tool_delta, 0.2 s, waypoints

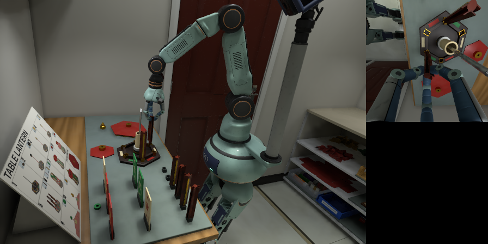R -91 441 1005, -1 100 0, -99 -1 13, 8, tips 0 -12 145, 11 6 146, -10 5 146. Base. Camera 626, 5 40 91, 99 -13 0

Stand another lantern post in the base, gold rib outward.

R500500505500500500497t500516491i477488485m523489484 B500500500
